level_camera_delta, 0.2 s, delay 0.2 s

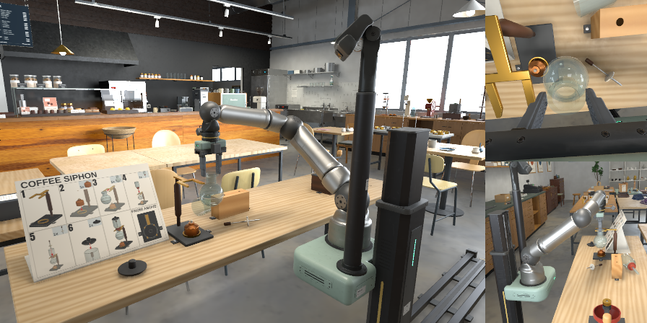R -117 285 1151, 0 100 1, 77 -1 63, 55. Base. Camera 525, 0 21 98, 100 -1 0

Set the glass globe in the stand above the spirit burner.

R513493417500500500491 B500500500
